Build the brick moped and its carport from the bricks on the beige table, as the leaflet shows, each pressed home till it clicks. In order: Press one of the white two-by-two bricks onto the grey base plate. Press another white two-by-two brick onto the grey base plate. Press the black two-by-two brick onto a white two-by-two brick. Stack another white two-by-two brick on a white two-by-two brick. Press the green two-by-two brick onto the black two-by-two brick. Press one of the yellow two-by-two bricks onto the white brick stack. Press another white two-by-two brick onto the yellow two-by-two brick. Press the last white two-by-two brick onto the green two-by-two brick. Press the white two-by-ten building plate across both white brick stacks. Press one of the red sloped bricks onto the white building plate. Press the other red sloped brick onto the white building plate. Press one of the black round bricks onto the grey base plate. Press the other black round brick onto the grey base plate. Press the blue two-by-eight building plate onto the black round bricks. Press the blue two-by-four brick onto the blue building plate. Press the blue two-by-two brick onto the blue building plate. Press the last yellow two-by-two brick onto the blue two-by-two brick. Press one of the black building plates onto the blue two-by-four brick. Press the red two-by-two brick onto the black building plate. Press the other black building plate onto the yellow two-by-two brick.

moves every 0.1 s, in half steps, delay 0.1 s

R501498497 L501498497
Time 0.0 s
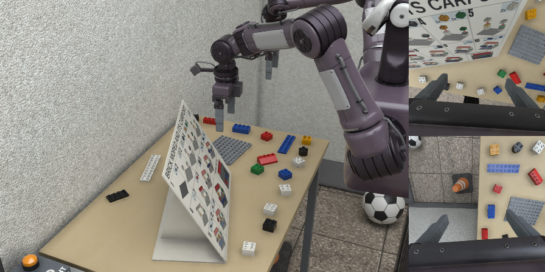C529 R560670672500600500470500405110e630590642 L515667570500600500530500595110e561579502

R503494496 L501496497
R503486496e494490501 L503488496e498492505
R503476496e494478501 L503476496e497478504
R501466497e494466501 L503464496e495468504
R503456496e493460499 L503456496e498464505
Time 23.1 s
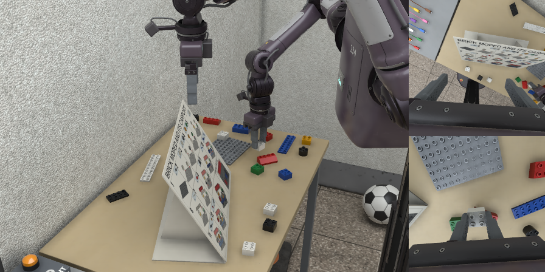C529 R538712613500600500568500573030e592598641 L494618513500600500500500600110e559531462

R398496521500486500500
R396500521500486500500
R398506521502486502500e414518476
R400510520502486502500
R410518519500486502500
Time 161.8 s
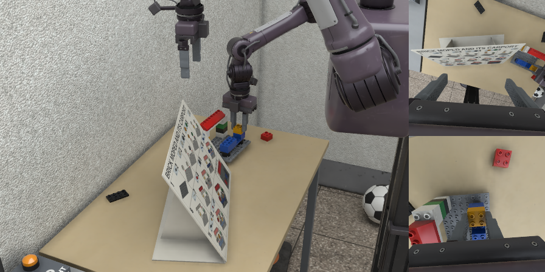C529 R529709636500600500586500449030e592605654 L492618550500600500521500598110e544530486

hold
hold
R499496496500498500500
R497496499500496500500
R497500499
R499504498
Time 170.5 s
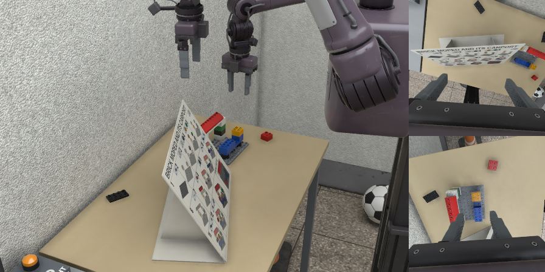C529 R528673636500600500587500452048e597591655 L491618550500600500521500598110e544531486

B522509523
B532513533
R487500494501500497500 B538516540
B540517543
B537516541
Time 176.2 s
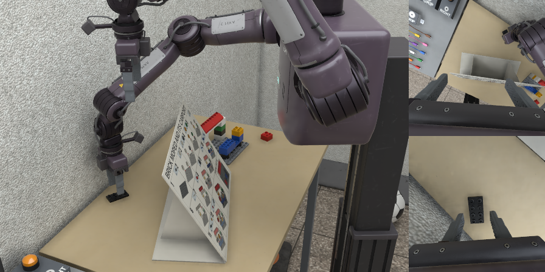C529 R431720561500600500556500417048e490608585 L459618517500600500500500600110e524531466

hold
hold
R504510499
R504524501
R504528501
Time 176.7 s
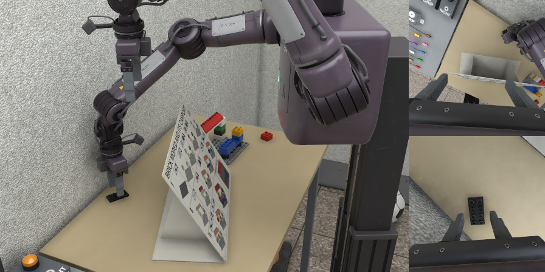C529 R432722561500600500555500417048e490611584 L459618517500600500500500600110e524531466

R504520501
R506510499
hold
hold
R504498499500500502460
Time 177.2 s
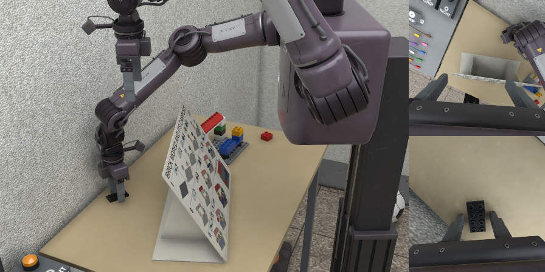C529 R432726561500600500555500417048e491613582 L459618517500600500500500600110e524531466

R502498500500500502460
R502496500500500500460
R504496499500500500460
R504498499500500500469
R504498499
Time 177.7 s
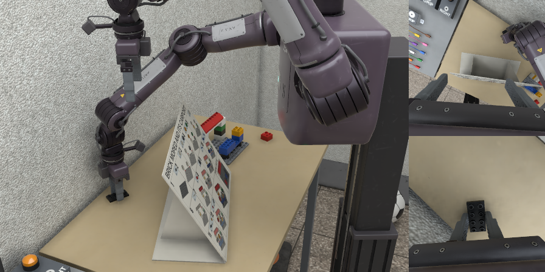C529 R432726561500600500555500417031e491613582 L459618517500600500500500600110e524531466

R506496499
R504482499
R504468499
R504456499
R504454499
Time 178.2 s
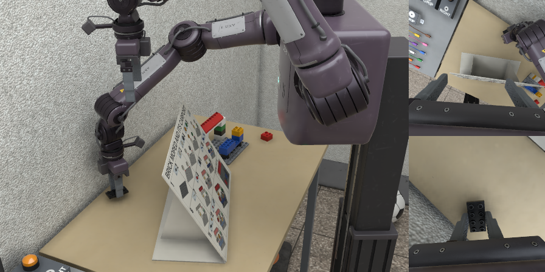C529 R432722561500600500555500417031e490610585 L459618517500600500500500600110e524531466

R504462499
R504476499
R504486497
hold
hold
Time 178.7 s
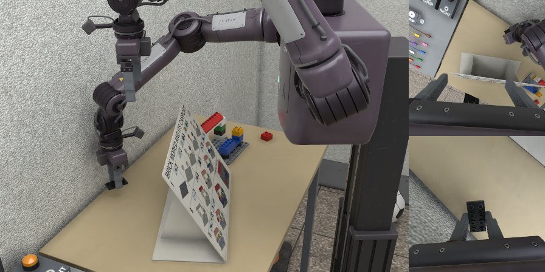C529 R432715561500600500555500417031e490605588 L459618517500600500500500600110e524531466

hold
R517488515
R533474530
R540466543500498500500
R543464550500496500500
R542464555500494500500
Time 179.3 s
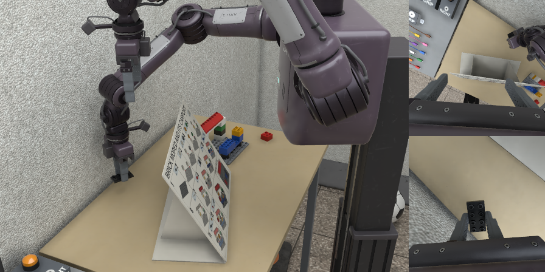C529 R437711567499600500556500417031e493600598 L459618517500600500500500600110e524531466

R538466557500492498500
R535468558502492498500
R531470559502492500500
R531470559500490500500
R531470561500490500500e532476538
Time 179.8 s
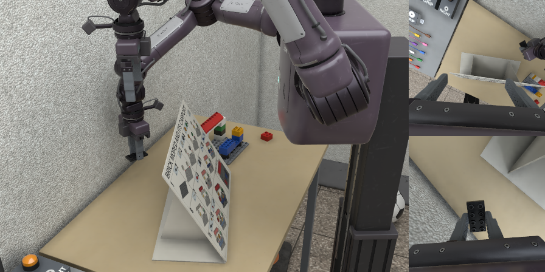C529 R447701585500600500562500422031e505592618 L459618517500600500500500600110e524531466

R529472561500490500500e534482538
R530474563500490500500e542500542
R530476563500490500500
R530476565502488500500
R533476571502486500500
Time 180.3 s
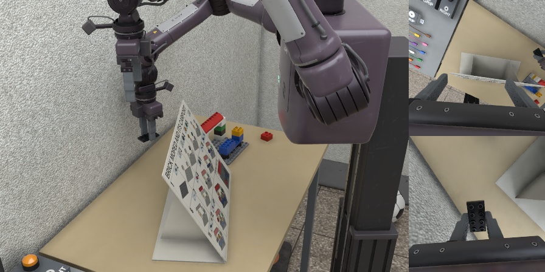C529 R455694603499600500570500428031e517589630 L459618517500600500500500600110e524530466

R542476575500484500500
R555476576500482500500e568508541
R566478572502482500500
R583482556502482500500
R596486537500484500500
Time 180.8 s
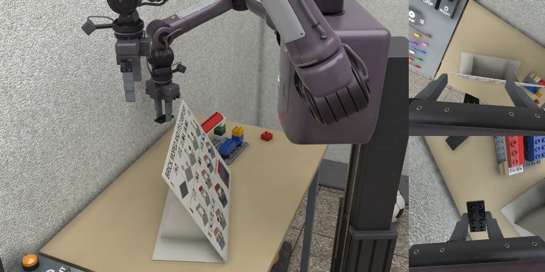C529 R469688623499600500580501441031e539591642 L459618517500600500500500600110e524531466

R601490516500488500500
R604494499500490498500
R606498488500492498500
R605502482500494500500
R601510477500496500500e587508494
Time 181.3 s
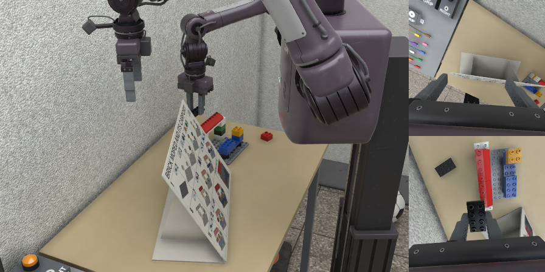C529 R497687625499600500586500450031e568599645 L459618517500600500500500600110e524531466

R595522476e570488492
R577544478e543484491
R553566481e518492496
R528576486
R513576493
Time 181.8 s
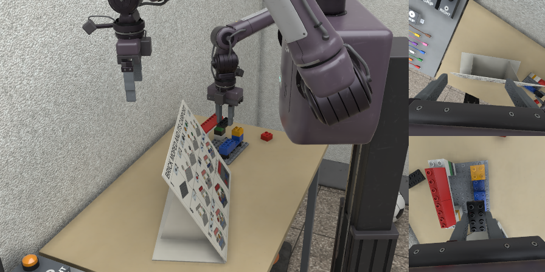C529 R518699620500600500587500451031e578597644 L459618517500600500500500600110e524531466

R505558497
R504536497
R504516497
hold
hold
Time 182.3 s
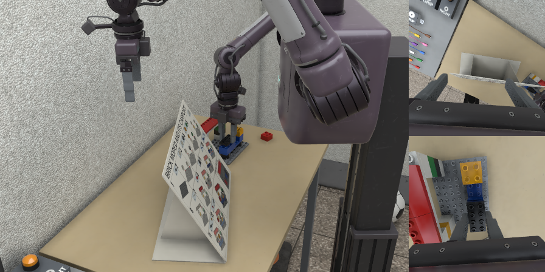C529 R518711619500600500587500451031e573597645 L459618517500600500500500600110e524531466

hold
hold
R500498498
R500498498
R500498498
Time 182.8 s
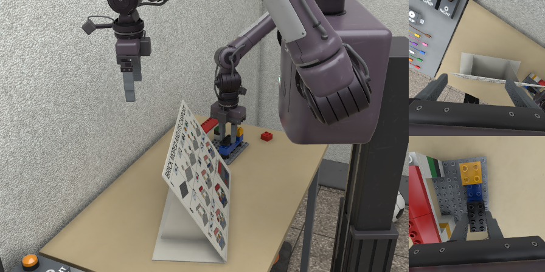C529 R518711619500600500587500451031e573597645 L459618517500600500500500600110e524531466

R500498498
hold
hold
R502502498500498500500
R501506496
hold
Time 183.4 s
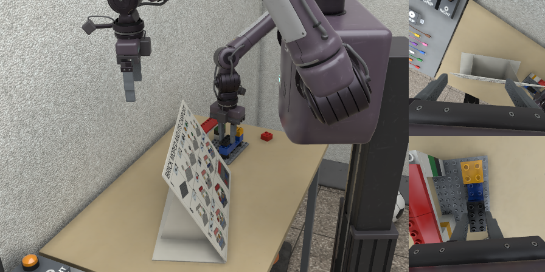C529 R518711619500600500587500451031e572597645 L459618517500600500500500600110e524531466

R504504497
hold
R502502498
hold
R502500498
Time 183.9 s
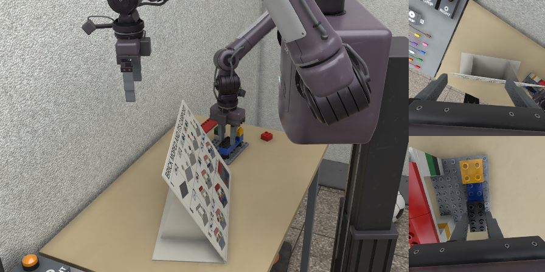C529 R518713619500600500587500451031e571597645 L459618517500600500500500600110e524531466

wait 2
R502506498
R502510498
R502516498
R502522500
R502522500
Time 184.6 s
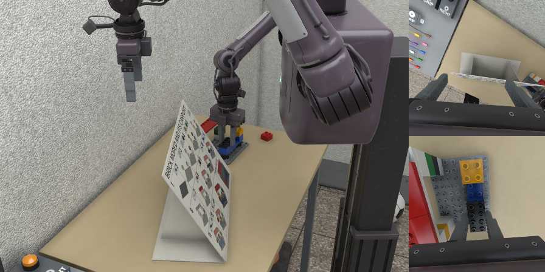C529 R518714619500600500587500451031e569597645 L460618517500600500500500600110e523531466

hold
hold
R504508499
R504502499500500500518
R502500498
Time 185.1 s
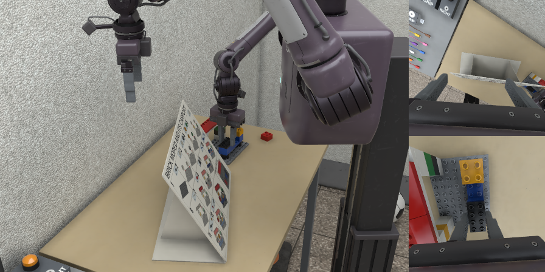C529 R518714619500600500587500451031e570597645 L459618517500600500500500600110e523531466

hold
R504498497
hold
hold
R502496500
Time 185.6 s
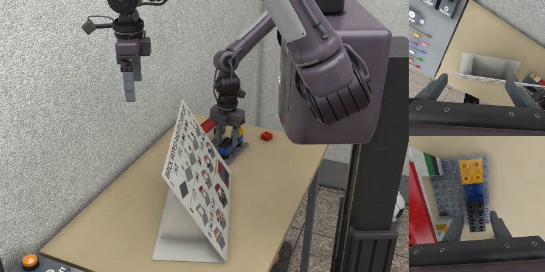C529 R518713619500600500587500451049e570597645 L459618517500600500500500600110e524531466

R504480499
R509460504
R527452521500504500500
R549456539500510500500
R568470551500512500500
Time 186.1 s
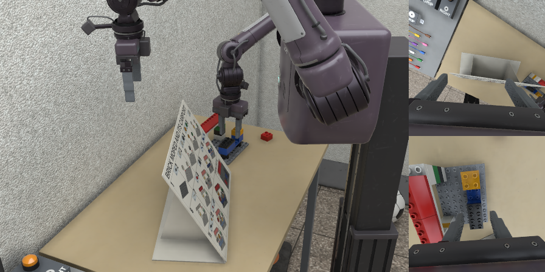C529 R522705623500600500586500449049e579596644 L459618517500600500500500600110e524531466

R578484561500514500500
R581496567500516500500
R579506567500514500500
R577520564502514500500e542490475
R574530560502514500500e532500479
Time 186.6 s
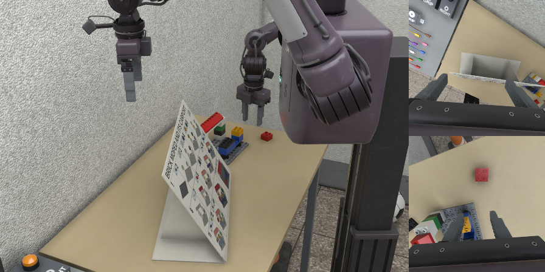C529 R545705642500600500578500437049e603589633 L459618517500600500500500600110e523531466

R562542551500512500500
R549550537500508500500
R527544521
R511532506502502500500
R504516499
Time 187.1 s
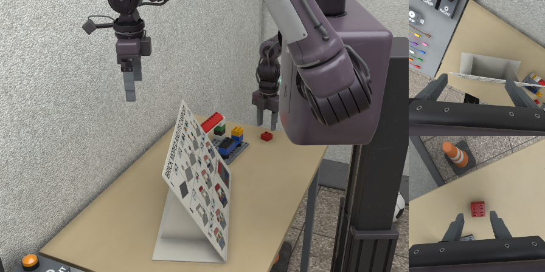C529 R555716651500600500573500432049e603591633 L459618517500600500500500600110e524531466

hold
hold
hold
hold
hold
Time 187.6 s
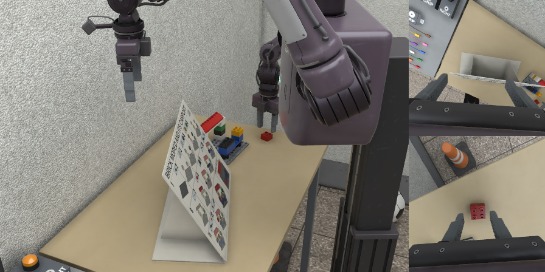C529 R555717651500600500573500432049e603592634 L459618517500600500500500600110e524531466

R502498500
hold
hold
R505516495
R505532493500502500500
R501532496e484520511
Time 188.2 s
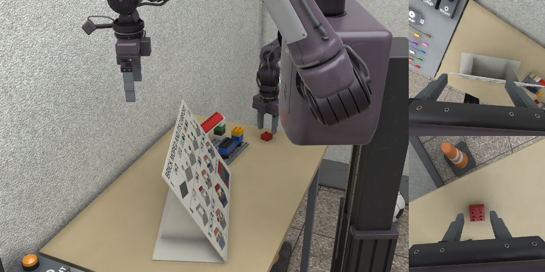C529 R556721650500600500573500431049e601593635 L459618517500600500500500600110e524531466

R500526498e489518508
R502514498
hold
hold
R502498498500500500460
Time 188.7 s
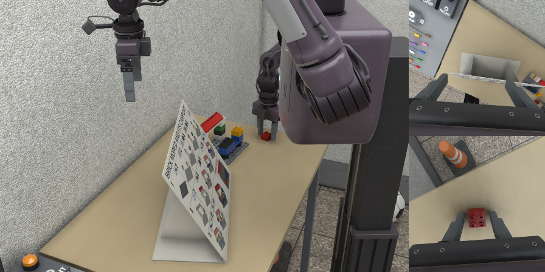C529 R556724650500600500573500431049e600595636 L459618517500600500500500600110e524531466

R502498498500500500460
R502498498500500502460
R502498498500500502460
R502498498500500500469
hold
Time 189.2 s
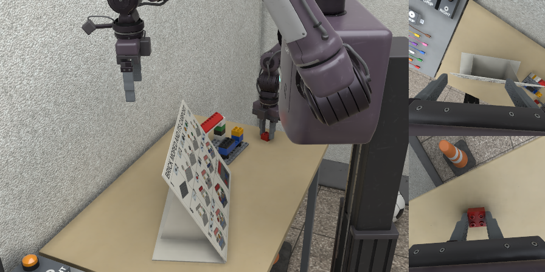C529 R556724650500600500573500431031e600595636 L459618517500600500500500600110e524531466

R502494500
R502478498
R499458494
R486438482500496500500
R472426471500494500500e516478489
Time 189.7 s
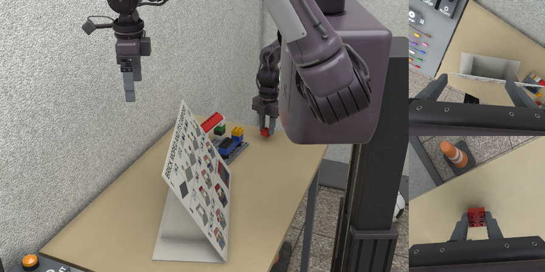C529 R554716649500600500573500432030e603591633 L459618517500600500500500600110e524531466

R458430458500492500500e507488494
R446442448500490500500e495498503
R437454442500488500500
R434466438500488498500
R432476437500488500500
